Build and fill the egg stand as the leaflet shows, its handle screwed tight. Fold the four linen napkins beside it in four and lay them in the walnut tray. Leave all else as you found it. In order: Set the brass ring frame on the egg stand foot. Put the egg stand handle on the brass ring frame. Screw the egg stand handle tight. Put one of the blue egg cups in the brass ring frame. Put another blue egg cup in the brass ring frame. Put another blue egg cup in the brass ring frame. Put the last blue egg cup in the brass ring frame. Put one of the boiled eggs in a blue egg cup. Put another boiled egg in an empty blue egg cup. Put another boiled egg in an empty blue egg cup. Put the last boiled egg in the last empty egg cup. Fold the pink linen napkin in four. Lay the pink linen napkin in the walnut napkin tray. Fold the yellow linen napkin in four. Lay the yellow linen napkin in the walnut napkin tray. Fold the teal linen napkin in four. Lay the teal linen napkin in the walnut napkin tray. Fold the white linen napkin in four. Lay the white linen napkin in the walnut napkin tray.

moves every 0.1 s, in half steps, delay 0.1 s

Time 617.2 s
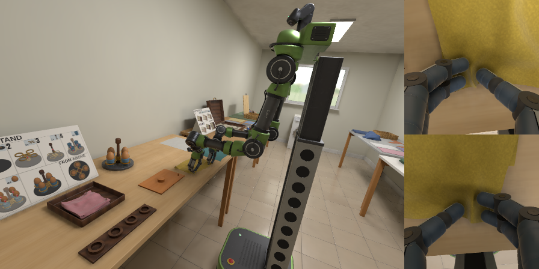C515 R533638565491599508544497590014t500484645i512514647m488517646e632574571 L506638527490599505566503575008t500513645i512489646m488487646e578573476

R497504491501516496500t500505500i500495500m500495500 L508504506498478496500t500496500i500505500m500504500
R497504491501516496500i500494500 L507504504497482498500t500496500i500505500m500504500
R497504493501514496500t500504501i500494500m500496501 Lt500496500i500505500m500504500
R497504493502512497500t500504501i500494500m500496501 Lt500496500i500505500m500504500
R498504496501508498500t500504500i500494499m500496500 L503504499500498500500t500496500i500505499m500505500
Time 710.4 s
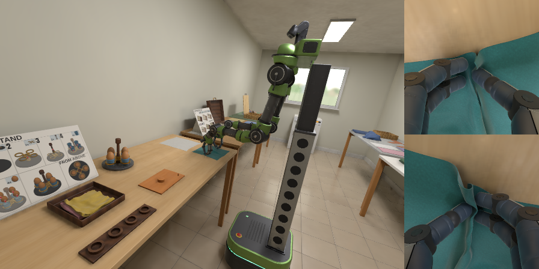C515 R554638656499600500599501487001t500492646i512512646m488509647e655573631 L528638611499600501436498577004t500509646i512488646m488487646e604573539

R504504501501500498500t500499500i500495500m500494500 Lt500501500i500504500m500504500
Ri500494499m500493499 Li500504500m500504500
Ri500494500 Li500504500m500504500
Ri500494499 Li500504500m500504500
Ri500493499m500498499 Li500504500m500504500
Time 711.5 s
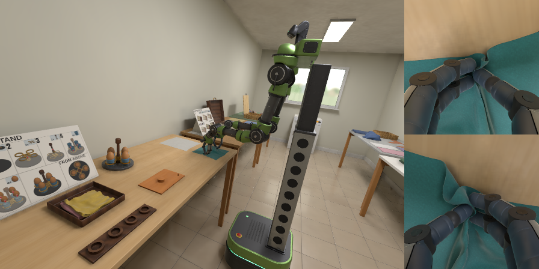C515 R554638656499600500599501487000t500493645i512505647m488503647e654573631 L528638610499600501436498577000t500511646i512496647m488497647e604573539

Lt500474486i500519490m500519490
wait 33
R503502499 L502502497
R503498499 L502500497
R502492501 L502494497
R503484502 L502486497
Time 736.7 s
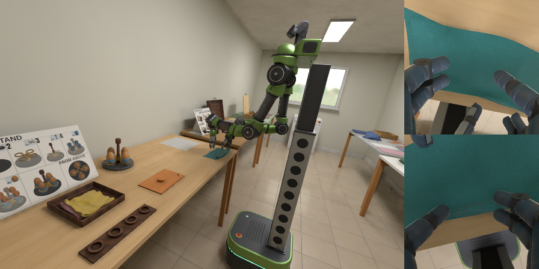C515 R565627624479597515560500580049t500466645i512532646m488532647e674573628 L541625621511599493532503595050t500534645i512467647m488467647e594570549

R491528474504486493500 L518528546493518486500
R496532485503488495500 L515532539494520484500
R499532494 L509538526495516489500
R501526498 L505538513
R501518498 L503532502
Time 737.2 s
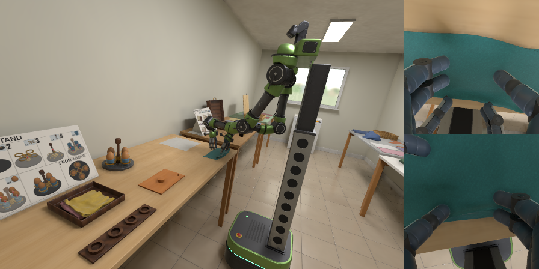C515 R563633620482597516553496585049t500466645i512532646m488532647e669574628 L544631630520597486544504589050t500534645i512467647m488467647e586565559

R502512497 L503522499501500498500
R502510497 L501516498
R501512498 L500512500
R500512500 L501512498
R500510500 L501510498
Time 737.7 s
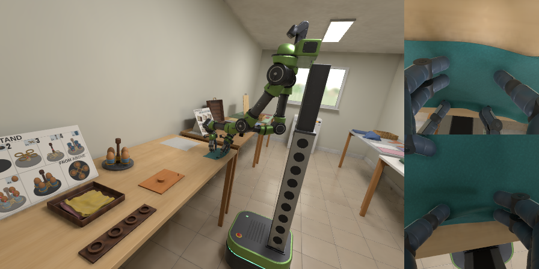C515 R563636620482597516553496585049t500466645i512532646m488533647e669574628 L545636630521597486545503589050t500534645i512467647m488467647e584563561

R503508499 L501508498
R503506499 L501506498
R503506499 L501504498
L503506499
Rm500501500
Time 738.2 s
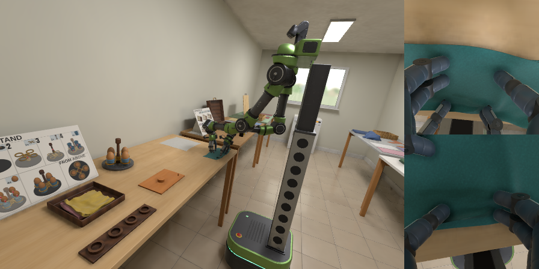C515 R563638620482597516553496585049t500466645i512532646m488532647e669574628 L545638630520597486545503589050t500534645i512467646m488467647e584563561

hold
L501504498500500500500
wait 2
Rt500504500i500496500m500497500 Lt500496500i500504500m500504500
Rt500505500i500495500m500495500 Lt500495500m500505500
Li500505500
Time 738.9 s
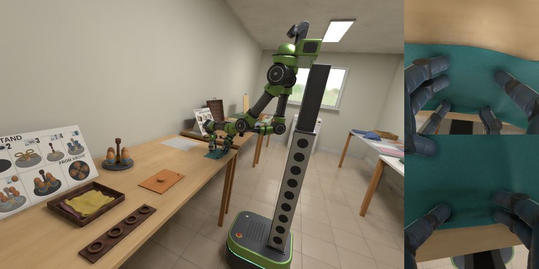C515 R563638620482597516553496585047t500467645i512531647m488532646e669574628 L545638630520597486545504589048t500533645i512467646m488468647e584563562

R503504499501500498500t500505500i500495500 L502504497500500500500t500495500m500505500
Rt500505500i500495500m500495500 Lt500495500i500504500m500505500
Rt500505500i500495500 L504504498t500495500i500504500m500505500
R503504499503502499500t500505500i500495500m500496500 Lt500495500i500499500m500505500
Rt500505500i500495500m500496500 L503504499497502501500t500495500m500505500
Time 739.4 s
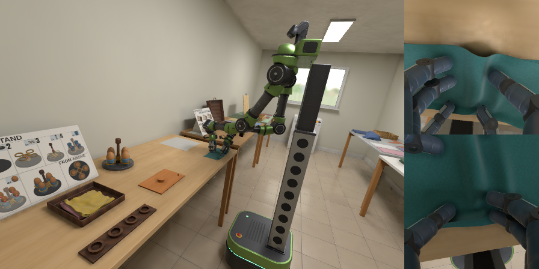C515 R563638620482597516553496585035t500473645i512524646m488528646e668574628 L544638630520597486545504589036t500527645i512471646m488476647e584563561

Rt500505500i500495500m500496500 Lt500495500m500505500
R502504501502500497500t500505500i500495500m500496500 Lt500495500m500505500
Rt500505500i500495500m500496500 L502504497497500501500t500495500m500505500
R503504499504500498500t500505500i500495500m500496500 Lt500495500m500505500
R503504499504502498500t500505500i500495500m500496500 L502504497496500502500t500495500m500505500
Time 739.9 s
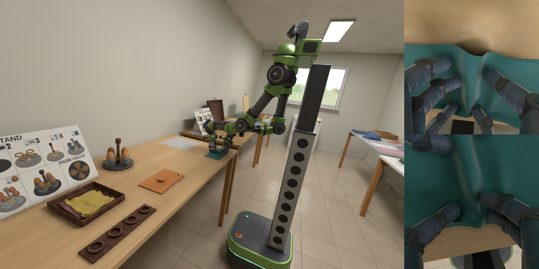C515 R563638620483597517554494584024t500478646i512517647m488523646e668574629 L545638630519597485545505589028t500521645i512469646m488483647e584563562

R503504499504502498500t500505500i500495500m500496500 Lt500495500m500505500
R503504499505502496500t500505500i500495500m500496500 L502504497493502503500t500495500m500505500
R502504501505500496500t500505500i500495500m500496500 L502504497493502503500t500495500m500505500
R502504501505500496500t500505500i500495500m500496500 L502504497493502503500t500496500m500505500
Rt500505500i500495500m500496500 L502504497493502503500t500496501m500505500
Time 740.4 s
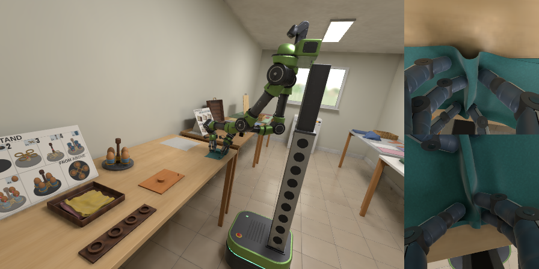C515 R563638620484597520554491584011t500485645i512510647m488517646e667574629 L545638630518597482546508588019t500515645i512469646m488490647e584563563

R503504499504502498500t500505500i500495500m500496500 L501504496493502503500t500496501m500505500
Rt500505500i500495500m500496500 L501504496493500503500t500496500m500506499
Rt500505500i500494500m500496500 Lt500494500m500506500
Rt500505500i500494499m500495500 Lt500494499m500507499
Rt500506500m500495500 Lt500494500m500505499
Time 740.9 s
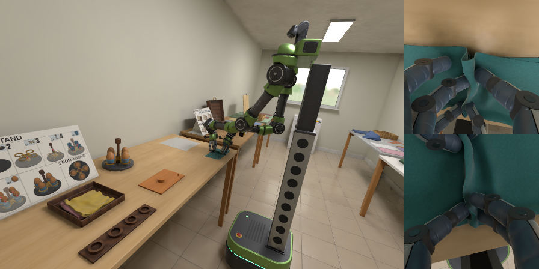C515 R563638620485596522555490583001t500490646i512505648m488513647e666574629 L545637630516596479546512588013t500511646i512469646m488492648e584562564

Rt500501500m500495500 Lt500490496i500507500m500511495
Rt500501499i500496499m500494500 Lt500482491i500515498m500519491
Rm500494500 Lt500477486i500521495m500523488
Rm500494499 Lm500523488
Rm500493499 Lt500479488m500524488
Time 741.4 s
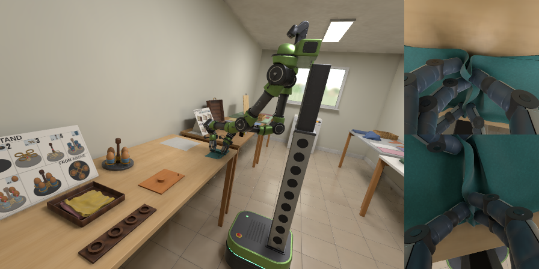C515 R563637620486596522555489583000t500490646i512504648m488509647e666574629 L545638630516596478546512588000t500504644i512485643m488494648e584562564

Rm500493499 Lt500479488m500525488
hold
Rt500507497i500492497m500495498 Li500503499
Rt500516492i500485493m500489494
Rt500524487i500479489m500482491
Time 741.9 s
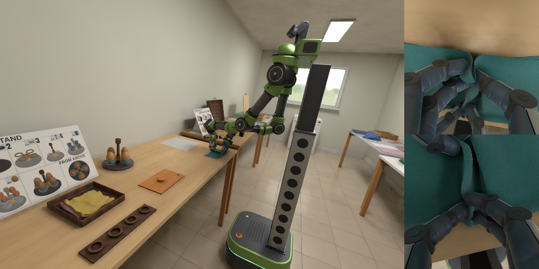C515 R563637620486596522555489583000t500490646i512504648m488506647e666574629 L545638630516596478546512588000t500503643i512488642m488493649e584562564

Rt500526485i500478487m500481490 Lt500480488
R504504498t500525486i500478488
Rm500483491 Lm500526487
Li500504499
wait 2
R504500498 L501498498
R504496498497498501500 L501492498503500499500
R503488499496498502500 L501484498504500498500
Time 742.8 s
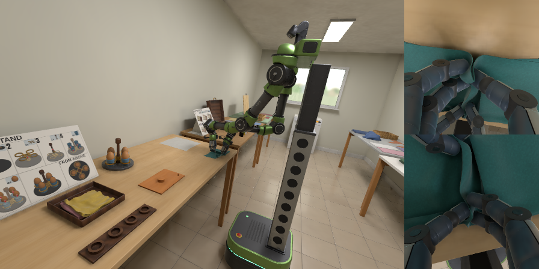C515 R563638620486596522555489583000t500491645i512503648m488504646e666574629 L545638630516596478546512588000t500502643i512488642m488493649e584562564

R504476501493498503500 L501474498507498497500
R504464501492498504500t500520490i500482491m500488494 L501464498509498497500
R503454499490498508500t500514494i500487494m500493497 L501456498511496495500t500482490i500502499m500524488
R503448499488496507500t500512494i500488494 L499448497512496493500t500481489i500503499m500525487
R503442499488496507500 L499442497512496493500t500480488i500504498m500526486
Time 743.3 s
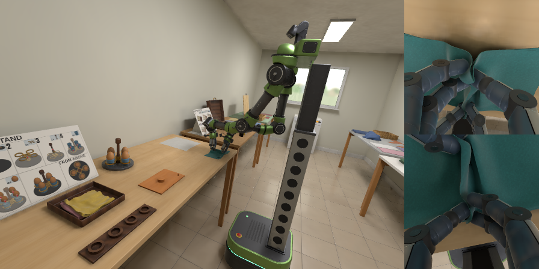C515 R563633620483597517554494584000t500491646i512503648m488503646e669574629 L545633630518597483546507589000t500502643i512488643m488493649e585564561

R502440501 L500438500509498497500
R502438501496500502500 L502436501
R503438502t500514494i500487494 L503436502
R505436503t500513495i500488494 L504436505
R506438506 L504438508
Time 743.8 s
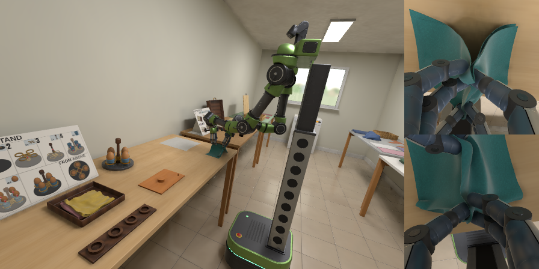C515 R563620620479597512552501585000t500491645i512503648m488503646e670574628 L545620630521597489544501590000t500502643i512488642m488493649e586565558

R506438506 L506438509
R508438510m500493497 L507438512
R508440513 L508438513
R513444521500498500500 L513442521
R515448527 L515446527
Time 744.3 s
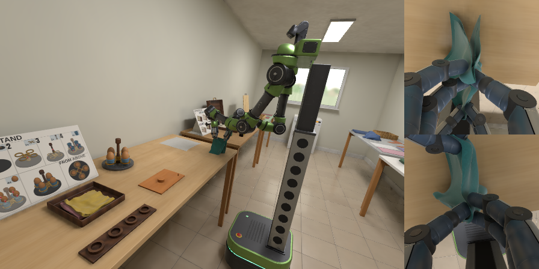C515 R564607622479597512553501585000t500491646i512504648m488504646e669574628 L546607632521597489544501590000t500502643i512488642m488493649e585564560

R521456536 L519454537
R524462543 L521460543501498498500
R528468545 L525466548t500482490i500502500m500524488
R526472547t500513493i500487493m500492496 L527472549t500488494i500498501m500520491
R527480549500498500500 L529478551500498500500t500492497i500494502m500516493
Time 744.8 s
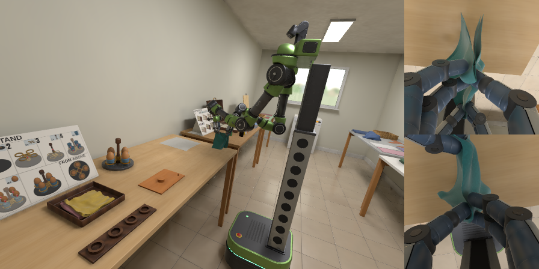C515 R568598630479597511552501586000t500491646i512504648m488504646e670574628 L550598640521597489544500590000t500502643i512488643m488493649e584562565

R529486551t500516492i500485492m500490495 L527484552t500489495i500497501m500518492
R529490553t500518491i500483492m500489495 L527488552t500491496i500497501m500517493
R529492553t500520490i500481491m500487494 L526492554
R529494553t500522488i500480489m500485492 L528494555
R529496553t500524486i500478488m500484491 L529496553
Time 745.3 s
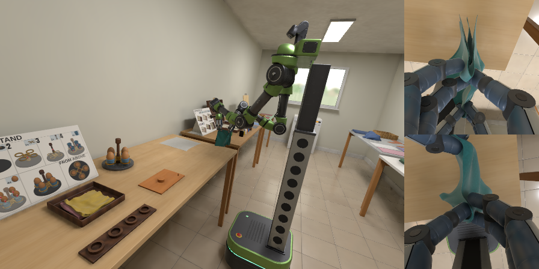C515 R574595641478597511551502586000t500491645i512503648m488503646e671574626 L555595651522597489543501590000t500502644i512484644m488492650e585559572

R530496549 L527496549
R526498544 L525496546
R521498536 L520496538
R517498528 L516496530
R513498521 L511498519t500490495i500501500m500518492
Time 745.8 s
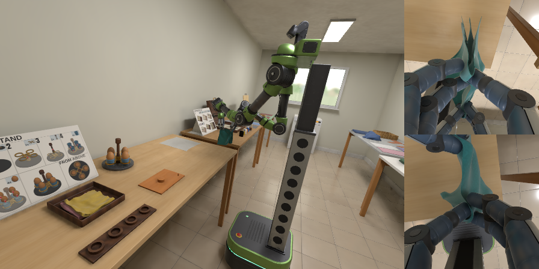C515 R580594652478597511551502586000t500491645i512503648m488503645e672574624 L561594662522597489543501590000t500502644i512483644m488492650e585555579

R509498511 L507498512t500491496i500499500m500517492
L504498505i500499500
R503498499 Lt500489494i500502499m500519491
Lt500487493i500504499m500521490
Lt500485491i500506498m500523489
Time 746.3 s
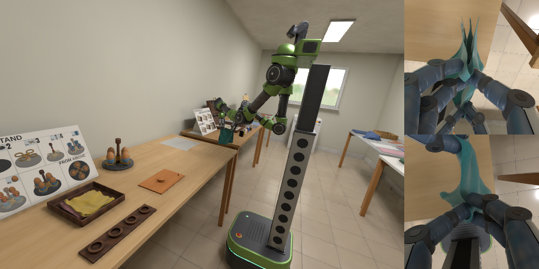C515 R581594655479597511551502586000t500491645i512503648m488503645e671574624 L563594665522597489543501590000t500502644i512483644m488492650e585554581

Lt500483490i500506498m500525488
Lt500480488i500507497m500526486
Lt500479487i500507497m500527485
hold
R502500497 Li500506498m500527486
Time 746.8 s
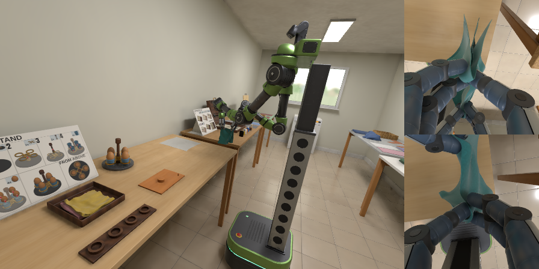C515 R581594655479597511551501586000t500491645i512503648m488503645e671574624 L563594665522597489543500590000t500501644i512487643m488492649e585554581

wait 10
B501503500
B502508500
B503514500
B504519501
B506524501
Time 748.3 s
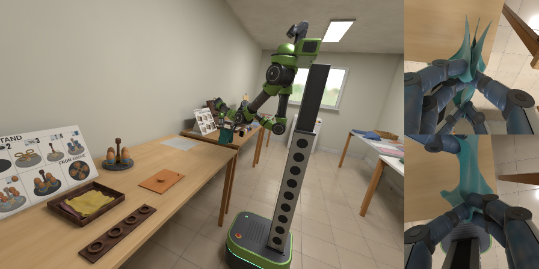C515 R580594653479597511551502586000t500491645i512503648m488503645e669574622 L561594663521597489543501590000t500501644i512488643m488492649e583554578

B507529501
B508533500
B509537501
B510542501
B511546501
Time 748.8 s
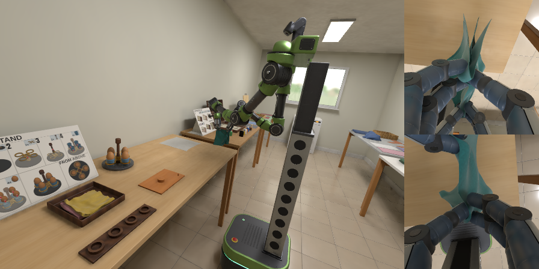C515 R569594641479597511551502586000t500491645i512503648m488503645e659574610 L550594650522597489543500590000t500501644i512488643m488492649e573554566

B512550501
B513554501
B513558501
B514561501
B515563502
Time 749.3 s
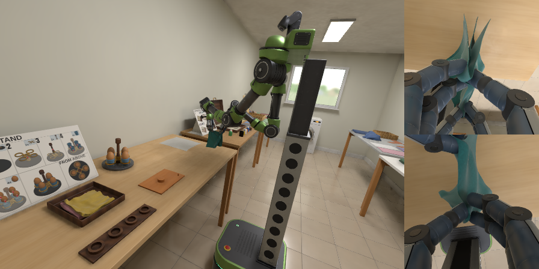C515 R551594620479597511551501586000t500491645i512503648m488503645e641574589 L533594629522597489542500591000t500501644i512488643m488492649e556554545

B516566502
B516569502
B517571502
R501498496 B517573502
B518574501
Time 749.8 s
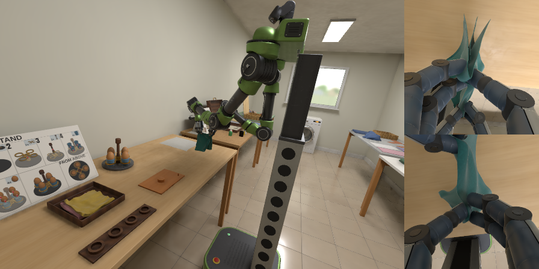C515 R528594592479597511550502587000t500491645i512503648m488503645e618574562 L509594601522597489542501591000t500501644i512488643m488492649e533554517

B518576501
B518576502
B518577502
B518577502
B518577502
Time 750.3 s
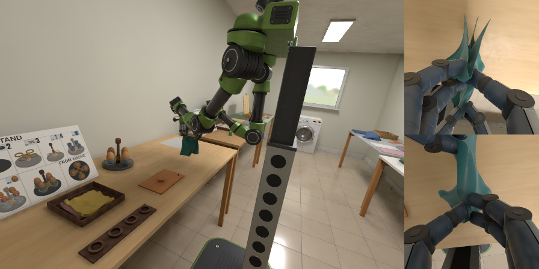C515 R502594560479597511549501587000t500491645i512503648m488503645e593574531 L483594569522597490541500591000t500501644i512488643m488492649e508554486

B518576502
B518575502
B518574501
B517572501
B517571502
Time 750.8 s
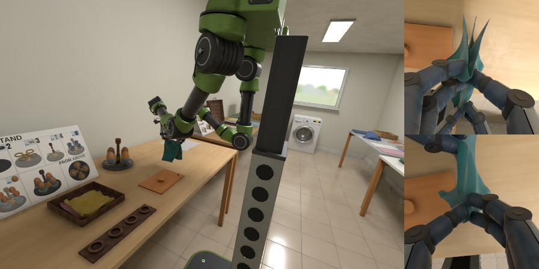C515 R476594528478597511549501587000t500491645i512503648m488503645e567574500 L457594537522597490541500591000t500501644i512488643m488492649e482554454

B516569502
B516566502
B515563501
B514560501
B513557501
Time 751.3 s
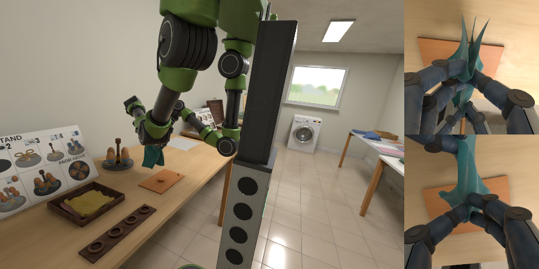C515 R453594500478597511548501588000t500491645i512503648m488503645e544574472 L434594509522597490540500592000t500501644i512488643m488492649e460554425

B512553502
B512549501
B511545501
B510541501
B509537501
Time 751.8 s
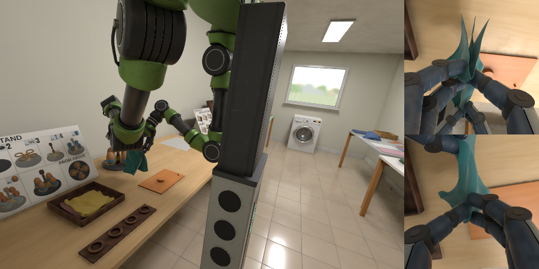C515 R436594478478597510548501588000t500491645i512503648m488503645e527574450 L417594486522597490540500592000t500501644i512488643m488492649e443554403

B508532501
B506528501
B505523500
B504518500
B503512500
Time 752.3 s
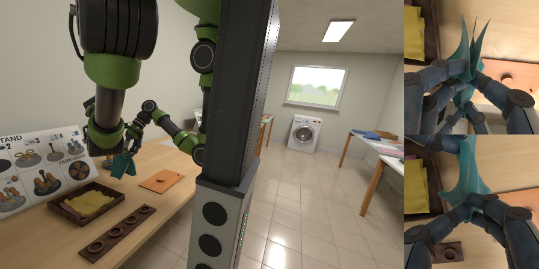C515 R425594464478597510548501588000t500491645i512503648m488503645e517574437 L406594473522597490539500592000t500501644i512488643m488492649e432554390

B502507500
hold
hold
hold
hold
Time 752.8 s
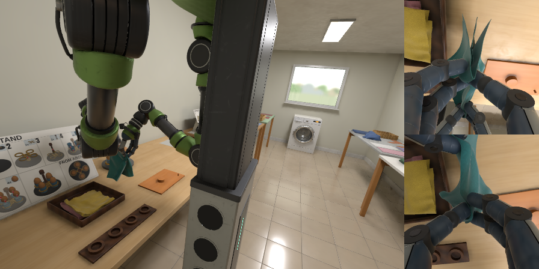C515 R423594462478597510548501588000t500491645i512503648m488503645e514574434 L404594471522597490539500592000t500501644i512488643m488492649e430554387

hold
hold
hold
hold
R503500499 L503500499
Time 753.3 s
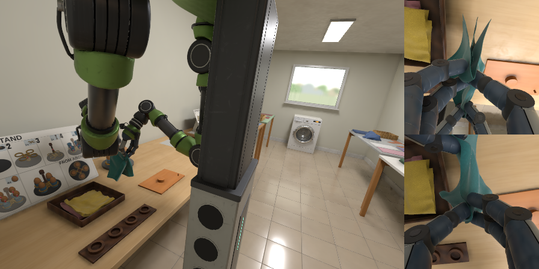C515 R423594462478597510548501588000t500491645i512503648m488503645e514574434 L404594471522597490540500592000t500501644i512488643m488492649e430554387

R504502501 L504502501
R509506504 L507506504
R513510506 L510510507
R515516510500498500500 L514516512
R515522513 L515522513500498500500
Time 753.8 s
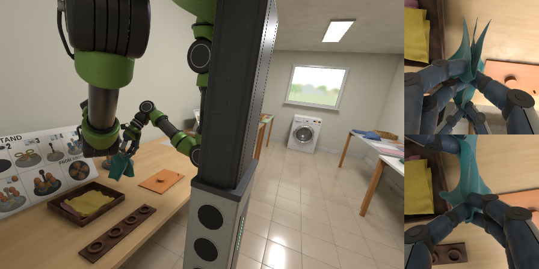C515 R424595463478597510548502588000t500491645i512503648m488503645e515574434 L405595472522597490540501592000t500501644i512488643m488492649e430554388

R515530513 L514530512
R513536509502498501500 L510536509
R509542501 L505540503500498500500t500482489i500504499m500525487
R503542495 L502542497t500485492i500502500m500523489
R499540487 L496538488t500483490i500503499m500525488
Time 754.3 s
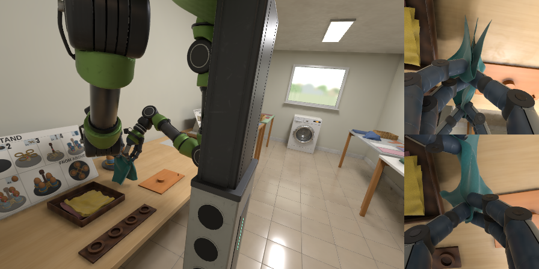C515 R427602465478597510547502588000t500491645i512503648m488503645e518573431 L408602474522597490539501592000t500501644i512487643m488492649e431553389

R495534479503498499500 L493534478503500499500t500481488i500506498m500526486
R490526469 L490524469t500479487i500507497m500527486
R486516459504500498500 L485516461504500501500
R484510456 L483508457503500499500
R484506453504500498500 L484506456504500498500t500480487
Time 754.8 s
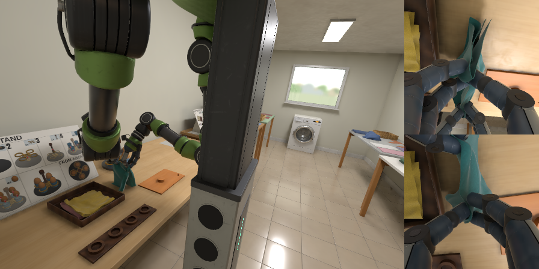C515 R425609461478597511546500589000t500491645i512503648m488503645e520573431 L406609470523597491538500592000t500501644i512488643m488492649e432556385

R484506453 L483504457
R484504453503500499500 L481504456504500498500
R482504454504500498500 L481502456506500499500
R482502454507500497500 L482502454506500499500
R482502454507500497500 L481500456507500497500
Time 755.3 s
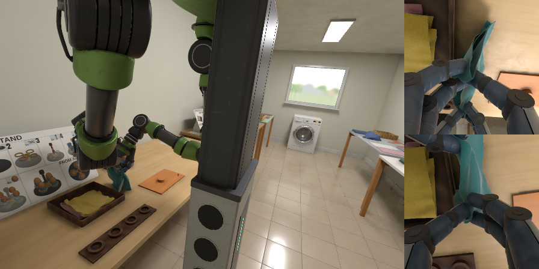C515 R421610453480597514546497589000t500491645i512503648m488503645e521573433 L402610461524597494538497592000t500501644i512488643m488492649e432560378

R484502453507500497500 L482502454507500497500
R484502453507500497500 L481502456507500497500
R484502453507500497500 L481502456507500497500
R482502454507500497500 L481502456507500497500
R482504454507498497500 L481502456508500496500
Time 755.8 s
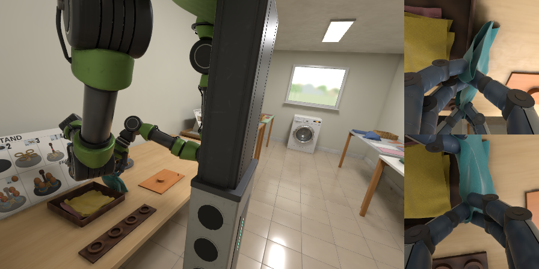C515 R417611444482597519546491588000t500491645i512503648m488503645e519573436 L398611452526597498538491592000t500501644i512488643m488492649e433563371

R482506454507498497500 L481506456508500496500
R482510454508500498500 L483508457508500496500
R482512454509500497500 L483512457509500497500
R484516456509500497500 L485514458509500497500
R484516456508500496500 L484516460509500497500
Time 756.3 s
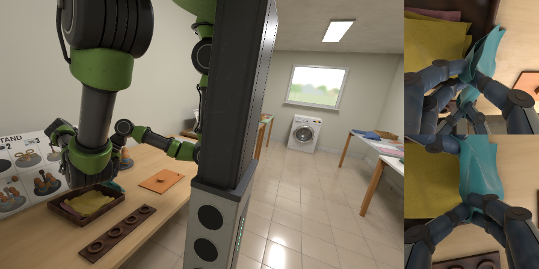C515 R413613435484596524546485588000t500491645i512503648m488503645e515574438 L394613444529596504538485591000t500501644i512488643m488492649e433566365

R485518458508500496500 L484518460508500496500
R485518458508500496500 L482518462508500496500
R486520459509500497500 L484520460508500496500
R486522459509500497500 L485522461509500497500
R486522459509498497500 L485522461511500495500
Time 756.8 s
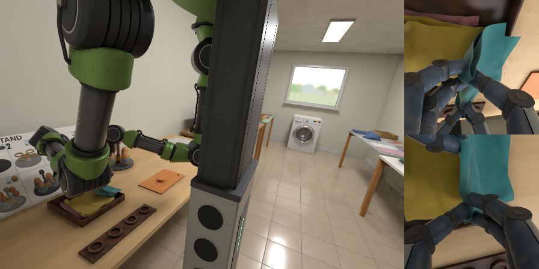C515 R409617427488594531545478586000t500491645i512503648m488503645e508574438 L390617435531594510537478590000t500501644i512488643m488492649e433567360

R485522461509498497500 L484522463511500495500
R487524462509500497500 L486524464511500495500
R486526464511500495500 L486526464511500495500
R487528462511500495500 L487526465512500496500
R487526462511500495500 L487526465512500496500
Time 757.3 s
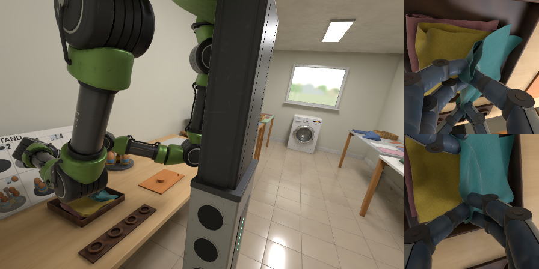C515 R406622419490592538545470584000t500491645i512503648m488503645e502574437 L387622428535592517536470588000t500501644i512488643m488492649e433568356

R489526463509500497500 L487526465511500495500
R489524466509500497500 L486526467509500497500
R490524469508500496500 L487522469508500496500
R491520474507500497500 L490518476507500497500
R493516478507500497500 L493514481507500497500
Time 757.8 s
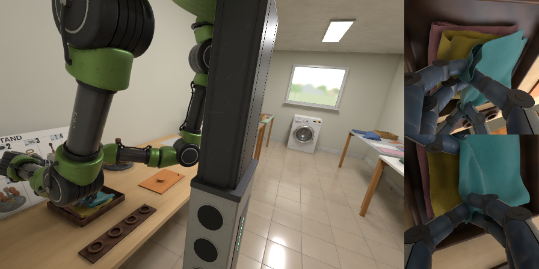C515 R403627412494589545543462582000t500491645i512503648m488503645e495573433 L384628421538589524535462586000t500501644i512488643m488492649e432568353

R496510485 L495510487
R499506490 L497506491503500499500
R501502496
hold
hold
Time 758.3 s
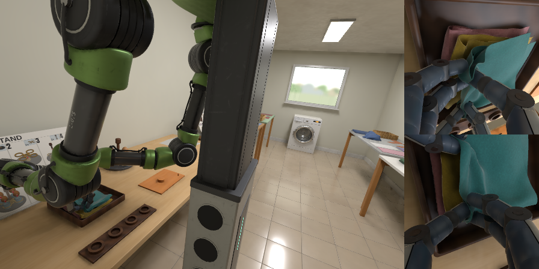C515 R401630409495588547543459581000t500491645i512503648m488503645e491572431 L382630418539588527534458584000t500501644i512488643m488492649e430568352

R503498499m500484492 Li500506498m500525488
R503496499t500516491i500487492m500491495 L502496501t500489493i500503500m500518491
R504494498t500502497i500503497m500504499 L500494500t500505499i500498502m500501497
R502494497t500491500i500513499m500514501 L499494497t500516502i500495503m500489499
R502492497t500489501i500515500m500515502 L497492493t500519502i500494503m500490497
